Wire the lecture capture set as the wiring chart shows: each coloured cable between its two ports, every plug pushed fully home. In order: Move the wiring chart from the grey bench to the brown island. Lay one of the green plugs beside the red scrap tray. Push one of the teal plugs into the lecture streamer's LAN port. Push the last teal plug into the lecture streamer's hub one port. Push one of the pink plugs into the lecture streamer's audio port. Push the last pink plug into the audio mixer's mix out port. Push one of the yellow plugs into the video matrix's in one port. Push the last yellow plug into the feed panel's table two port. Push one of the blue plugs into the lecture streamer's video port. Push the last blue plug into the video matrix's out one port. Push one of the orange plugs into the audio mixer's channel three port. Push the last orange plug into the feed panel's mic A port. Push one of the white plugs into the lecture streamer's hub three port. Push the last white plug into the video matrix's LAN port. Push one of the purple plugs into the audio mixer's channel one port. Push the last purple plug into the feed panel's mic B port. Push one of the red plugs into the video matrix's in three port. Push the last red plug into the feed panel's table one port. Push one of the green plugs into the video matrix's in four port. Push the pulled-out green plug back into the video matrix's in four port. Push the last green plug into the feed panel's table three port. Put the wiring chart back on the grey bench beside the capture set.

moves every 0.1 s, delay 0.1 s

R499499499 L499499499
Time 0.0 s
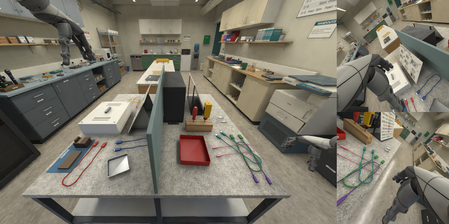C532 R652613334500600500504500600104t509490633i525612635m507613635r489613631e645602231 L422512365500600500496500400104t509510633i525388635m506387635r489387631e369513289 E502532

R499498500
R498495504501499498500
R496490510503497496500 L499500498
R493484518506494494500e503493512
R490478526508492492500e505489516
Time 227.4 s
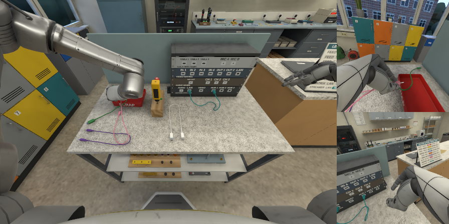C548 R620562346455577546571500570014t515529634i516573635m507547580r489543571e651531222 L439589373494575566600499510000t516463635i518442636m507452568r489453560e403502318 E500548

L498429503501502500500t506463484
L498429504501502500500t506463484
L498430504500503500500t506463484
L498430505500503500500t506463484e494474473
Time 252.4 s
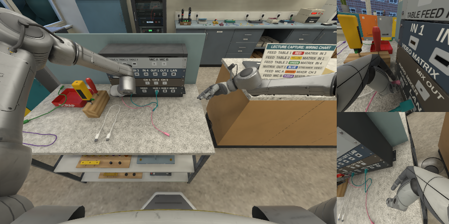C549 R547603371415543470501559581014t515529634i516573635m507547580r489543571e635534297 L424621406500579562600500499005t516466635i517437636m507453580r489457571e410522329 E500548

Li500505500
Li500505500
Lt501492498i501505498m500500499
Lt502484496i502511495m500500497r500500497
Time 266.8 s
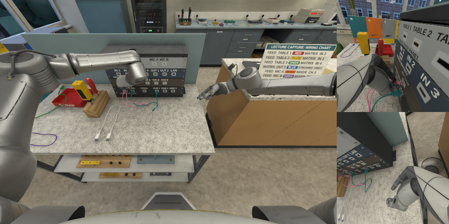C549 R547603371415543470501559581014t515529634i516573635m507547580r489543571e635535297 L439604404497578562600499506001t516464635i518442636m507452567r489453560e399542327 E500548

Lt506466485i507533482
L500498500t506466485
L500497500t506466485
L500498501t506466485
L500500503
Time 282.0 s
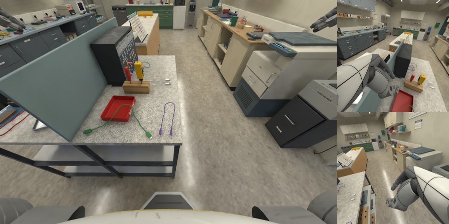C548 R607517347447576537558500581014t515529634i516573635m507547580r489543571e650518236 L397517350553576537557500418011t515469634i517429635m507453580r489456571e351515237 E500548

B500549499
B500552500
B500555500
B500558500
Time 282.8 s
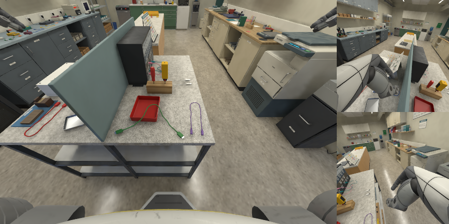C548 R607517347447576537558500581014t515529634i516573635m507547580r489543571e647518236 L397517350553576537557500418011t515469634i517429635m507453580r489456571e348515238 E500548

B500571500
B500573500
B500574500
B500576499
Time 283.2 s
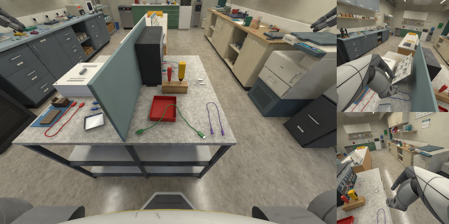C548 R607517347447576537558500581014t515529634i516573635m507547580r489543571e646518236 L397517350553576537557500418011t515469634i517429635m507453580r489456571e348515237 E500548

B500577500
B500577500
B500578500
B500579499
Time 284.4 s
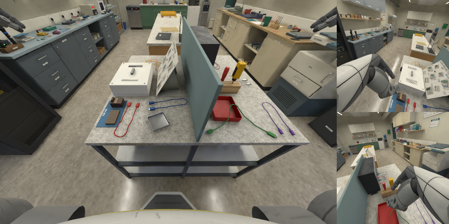C548 R607517347448577537558500581014t515529634i516573635m507547580r489543571e651518236 L397517350553576537557500417011t515469634i517429635m507453580r489456571e352515237 E500548

B500573500
B500571499
B500569500
B500567500
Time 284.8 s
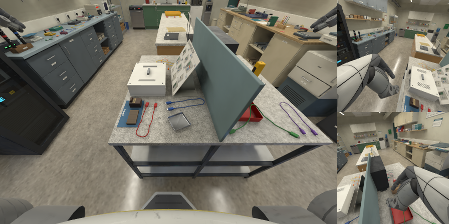C548 R607517347448577537558500581014t515529634i516573635m507547580r489543571e647518236 L397517350553576537557500417011t515469634i517429635m507453580r489456571e349515237 E500548

B500564500
B500561499
B500558499
B500556500
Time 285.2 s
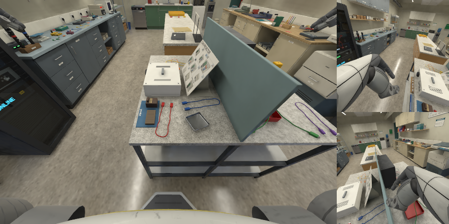C548 R607517347448577537558500581014t515529634i516573635m507547580r489543571e648518236 L397517350553576537556500417011t515469634i517429635m507453580r489456571e349515237 E500548

B500553500
B500549500
B500545500
B500542500
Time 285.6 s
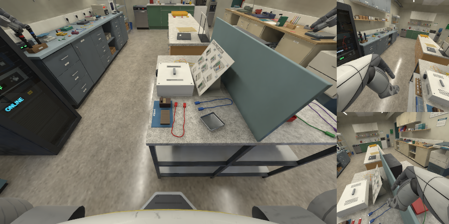C548 R607516347448577537558500581014t515529634i516573635m507547580r489543571e649518236 L397517350553576537556500417011t515469634i517429635m507453580r489456571e350515237 E500548

B500538500
B500534500
B500530500
B500526499
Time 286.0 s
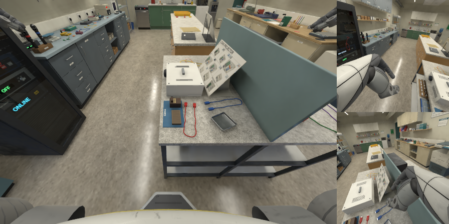C548 R607517347448577537558500581014t515529634i516573635m507547580r489543571e649518236 L397517350553576537556500417011t515469634i517429635m507453580r489456571e351515237 E500548

B500522499
B500518500
B500513500
B500509500
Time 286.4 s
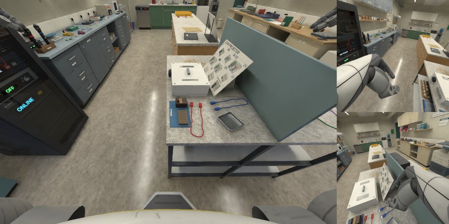C548 R607517347448577537558500581014t515529634i516573635m507547580r489543571e651518236 L397517350553576537556500417011t515469634i517429635m507453580r489456571e352515237 E500548

hold
B500503498
B501505493
B501509487
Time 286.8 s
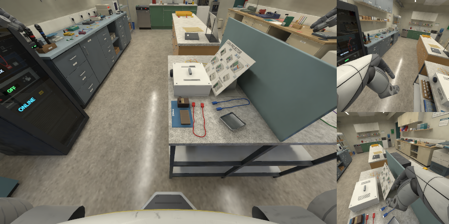C548 R607517347448577537558500581014t515529634i516573635m507547580r489543571e651518236 L397517350553576537556500417011t515469634i517429635m507453580r489456571e352515237 E500548

B500514479
B500519472
B501524465
B502529459
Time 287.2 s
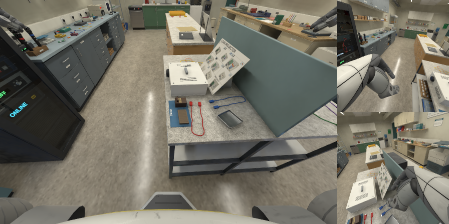C548 R607517347447576537558500581014t515529634i516573635m507547580r489543571e650518236 L397517350553576537557500418011t515469634i517429635m507453580r489456571e351515237 E500548

B502533452
B502537446
B503541441
B503544436
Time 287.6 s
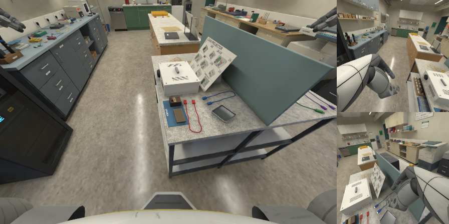C548 R607517347447576537558500581014t515529634i516573635m507547580r489543571e650518236 L397517350553576537557500417011t515469634i517429635m507453580r489456571e352515237 E500548

B503547430
B504550426
B505554423
B505556420
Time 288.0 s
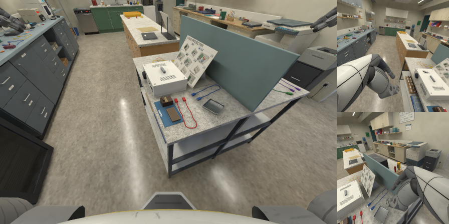C548 R607517347447576537558500581014t515529634i516573635m507547580r489543571e650518236 L397517350553576537556500417011t515469634i517429635m507453580r489456571e352515238 E500548

B505557416
B505558414
B505560413
B506561412
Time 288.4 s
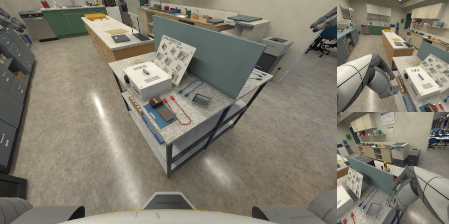C548 R607517347447576537558500581014t515529634i516573635m507547580r489543571e650518236 L397517350553576537556500417011t515469634i517429635m507453580r489456571e352515238 E500548

B506561411
B506560412
B505560412
B505559414
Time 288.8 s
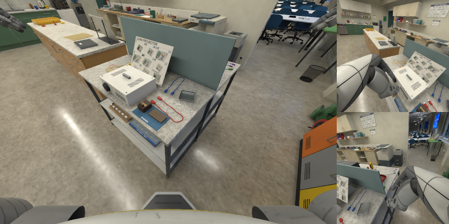C548 R607517347447576537558500581014t515529634i516573635m507547580r489543571e648518232 L397517350553576536556500417011t515469634i517429635m507453580r489456571e350515243 E500548

B505558415
B505556419
B505553422
B505551425
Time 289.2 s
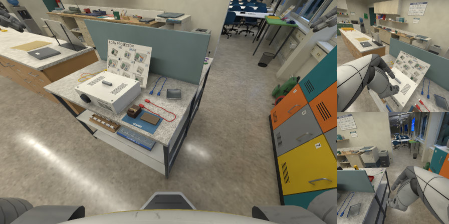C548 R607517347447576537558500581014t515529634i516573635m507547580r489543571e650518236 L397517350553576537556500417011t515469634i517429635m507453580r489456571e352515238 E500548

B504548429
B503546434
B503542439
B502538444
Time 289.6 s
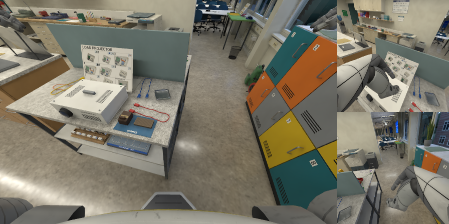C548 R607517347447577537558500581014t515529634i516573635m507547580r489543571e651518236 L397517350553576536556500417011t515469634i517429635m507453580r489456571e352515238 E500548

B502534450
B502530456
B501526463
B501521470
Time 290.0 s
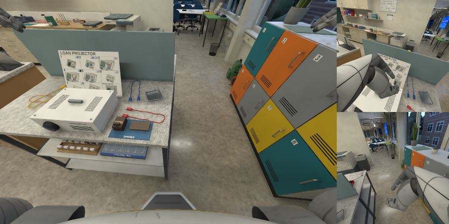C548 R607516347448577537558500581014t515529634i516573635m507547580r489543571e651518236 L397517350553576537556500417011t515469634i517429635m507453580r489456571e352515238 E500548

B501516476
B500511483
B500506491
B500503497
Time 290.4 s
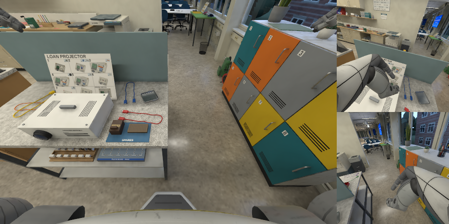C548 R607517347448577537558500581014t515529634i516573635m507547580r489543571e651518236 L397517350553576536556500417011t515469634i517429635m507453580r489456571e352515237 E500548

B500504500
B500507500
B500512500
B500517500
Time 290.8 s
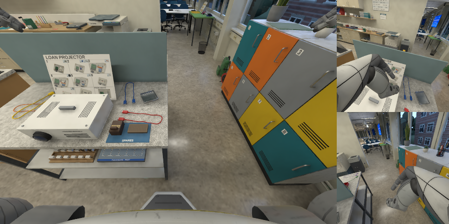C548 R607517347447576537558500581014t515529634i516573635m507547580r489543571e650518236 L397517350553577537557500418011t515469634i517429635m507453580r489456571e351515237 E500548

B501521501
B501525500
B501529500
B501534500
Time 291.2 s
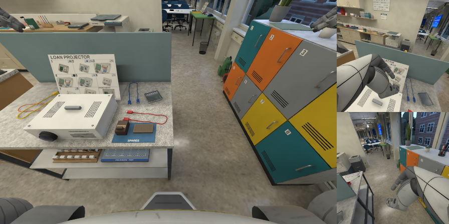C548 R607517347447576537558500581014t515529634i516573635m507547580r489543571e648518236 L397517350553576537557500418011t515469634i517429635m507453580r489456571e350515237 E500548

B501538500
B501542500
B501545500
B501549500
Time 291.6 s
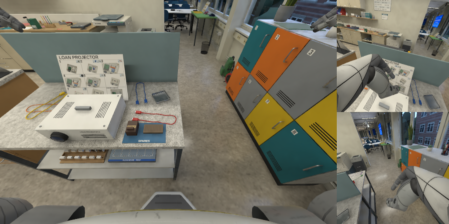C548 R607517347447576537558500581014t515529634i516573635m507547580r489543571e650518236 L397517350553576537557500418011t515469634i517429635m507453580r489456571e351515237 E500548

B501553500
B502556500
B502559500
B502562500
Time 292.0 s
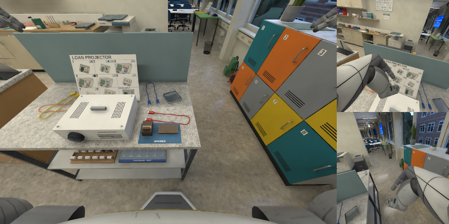C548 R607517347447576537558500581014t515529634i516573635m507547580r489543571e650518236 L397517350553576537557500418011t515469634i517429635m507453580r489456571e352515237 E500548

B502564500
B502567500
B502570500
B502572499
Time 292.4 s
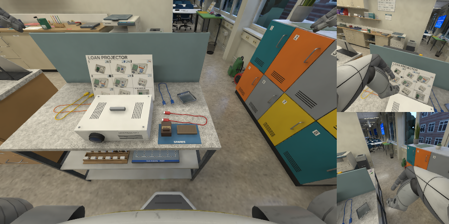C548 R607517347447576537558500581014t515529634i516573635m507547580r489543571e646518236 L397517350553576537557500418011t515469634i517429635m507453580r489456571e348515238 E500548

B502573499
B502574500
B502577500
B502577500
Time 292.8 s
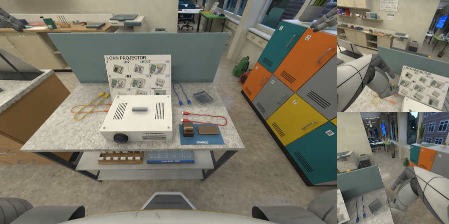C548 R607517347447576537558500581014t515529634i516573635m507547580r489543571e650518236 L397517350553576537557500418011t515469634i517429635m507453580r489456571e352515237 E500548

B502578500
B502579500
B502579500
B502580500
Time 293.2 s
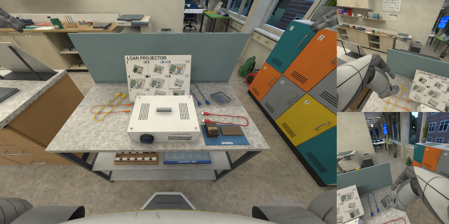C548 R607517347447577537558500581014t515529634i516573635m507547580r489543571e646518236 L397517350553576537557500418011t515469634i517429635m507453580r489456571e348515238 E500548

B502579500
B502579500
B502578500
B502577500
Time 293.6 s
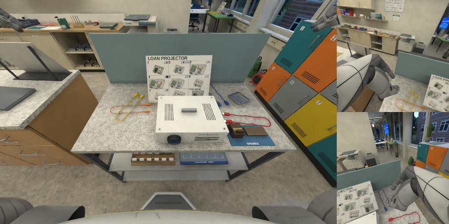C548 R607517347448577537558500581014t515529634i516573635m507547580r489543571e651518236 L397517350553576537557500418011t515469634i517429635m507453580r489456571e352515237 E500548

B502575500
B502574500
B502573499
B502571499
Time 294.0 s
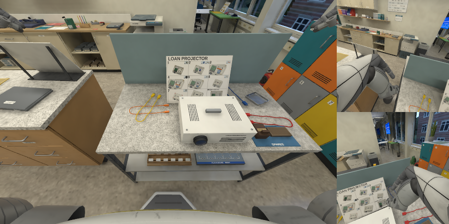C548 R607517347448577537558500581014t515529634i516573635m507547580r489543571e650518236 L397517350553576537557500417011t515469634i517429635m507453580r489456571e352515237 E500548

B502569500
B502567500
B502564500
B501561500
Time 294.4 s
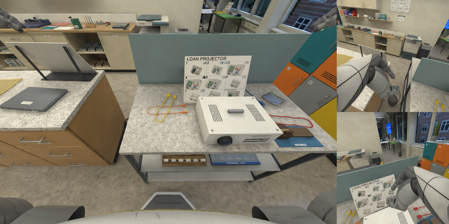C548 R607517347448577537558500581014t515529634i516573635m507547580r489543571e647518236 L397517350553576537557500417011t515469634i517429635m507453580r489456571e349515238 E500548

B501558500
B501555500
B502552500
B502548500
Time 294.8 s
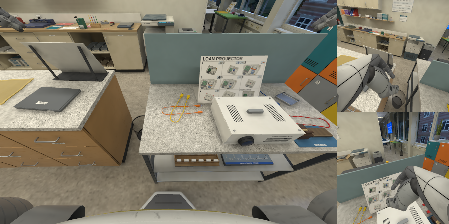C548 R607516347448577537558500581014t515529634i516573635m507547580r489543571e651518236 L397517350553576537556500417011t515469634i517429635m507453580r489456571e352515237 E500548

B501544500
B501541500
B501537500
B501533500
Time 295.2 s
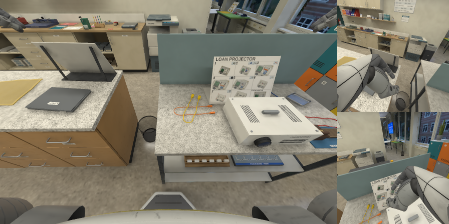C548 R607517347448577537558500581014t515529634i516573635m507547580r489543571e651518236 L397517350553576536556500417011t515469634i517429635m507453580r489456571e352515237 E500548

B500528500
B501524500
B501520500
B501516500
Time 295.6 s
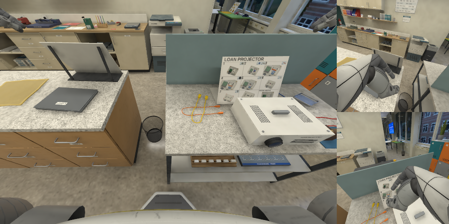C548 R607516347448577537558500581014t515529634i516573635m507547580r489543571e651518236 L397517350553576537556500417011t515469634i517429635m507453580r489456571e352515237 E500548

B500511500
B500506500
hold
hold
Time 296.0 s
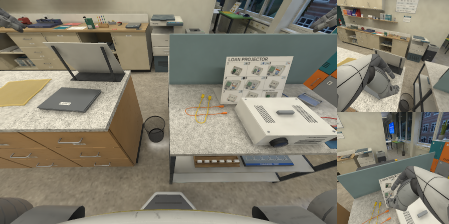C548 R607516347448577537558500581014t515529634i516573635m507547580r489543571e651518236 L397517350553576537556500417011t515469634i517429635m507453580r489456571e352515237 E500548

hold
hold
hold
hold
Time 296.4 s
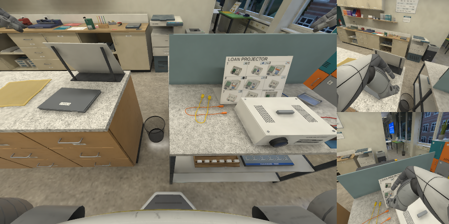C548 R607517347447577537558500581014t515529634i516573635m507547580r489543571e650518236 L397517350553576537557500418011t515469634i517429635m507453580r489456571e352515237 E500548

hold
hold
hold
B500494500
B500482501
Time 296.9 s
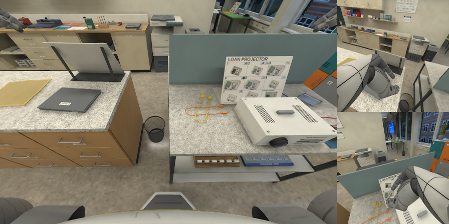C548 R607517347447577537558500581014t515529634i516573635m507547580r489543571e651518236 L397517350553576537557500418011t515469634i517429635m507453580r489456571e353515237 E500548

B499466503
B499453503
B498446503
B498445503
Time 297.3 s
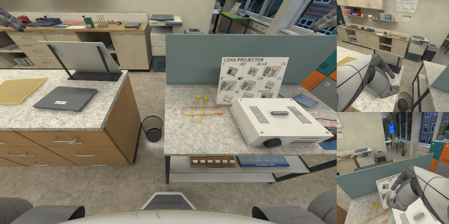C548 R608516347448577537558500581014t515529634i516573635m507547580r489543571e653518235 L398517350554576536556500417011t515469634i517429635m507453580r489456571e354515238 E500548

B499449504
B500460503
B499475502
hold
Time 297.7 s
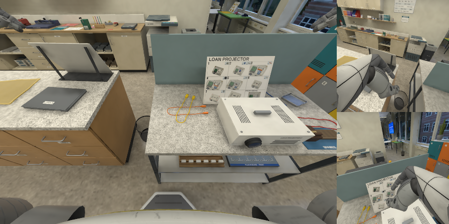C548 R607517347447576537558501581014t515529634i516573635m507547580r489543571e648518236 L396516350553577537557501418011t515469634i517429635m507453580r489456571e350515238 E500548

hold
hold
hold
hold
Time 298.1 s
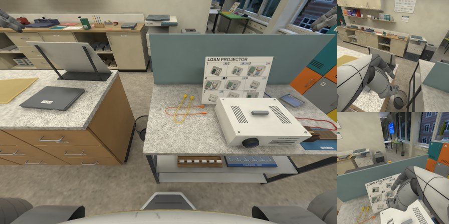C548 R607516347448577537558500581014t515529634i516573635m507547580r489543571e651518236 L397517350553576537557500418011t515469634i517429635m507453580r489456571e353515238 E500548

hold
hold
hold
hold
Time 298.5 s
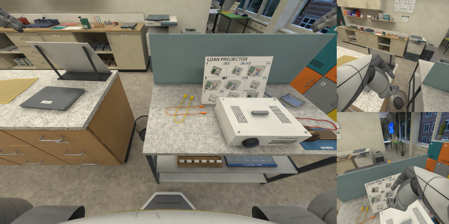C548 R607517347447576537558500581014t515529634i516573635m507547580r489543571e650518236 L397517350553576537556500417011t515469634i517429635m507453580r489456571e351515237 E500548

hold
L515501503t500503500i500498500
L532504508500499500500t499506500i500495500
L545516512500497500500
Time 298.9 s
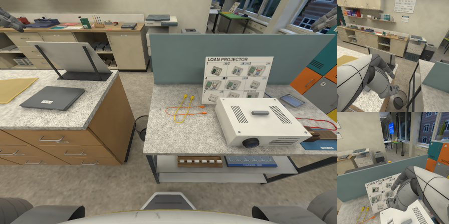C548 R607516347448577537558500581014t515529634i516573635m507547580r489543571e651518236 L401517351553576537557500418013t515470634i517428635m507453580r489456571e352515242 E500548

L551528514500494500500
L554535514501493500500
L553537513501493500500
L553539513500494500500
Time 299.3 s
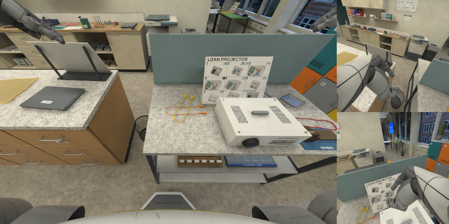C548 R607517347448577537558500581014t515529634i516573635m507547580r489543571e650518236 L421529357550576541563500422020t514475634i517424635m507453580r489456571e354514258 E500548

L553540513500493500500e517498563
L552540514500493499500e524498566
L552540514501493500500
L551540514501493500500
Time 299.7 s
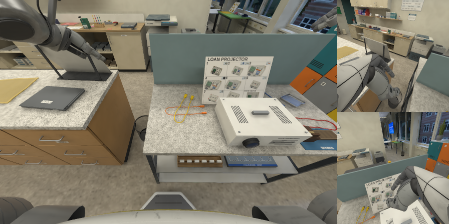C548 R607517347448577537558500581014t515529634i516573635m507547580r489543571e650518236 L441544362547576545569500428020t514475634i517424635m507453580r489456571e360513278 E500548

L552541513500493500500
L551541513500493500500
L551542514500493500500
L550542514501493500500
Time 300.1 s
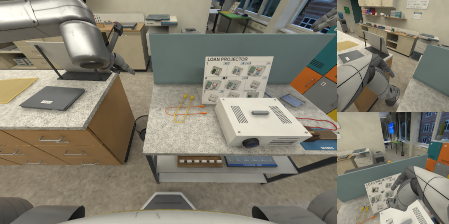C548 R607517347448577537558500581014t515529634i516573635m507547580r489543571e650518235 L465563369542576550577500436020t514475634i517424635m507453580r489456571e383520313 E500548

L550543514501493500500
L549542514501493500500e561525542
L549543514500493499500
L549543514500493499500e565526529
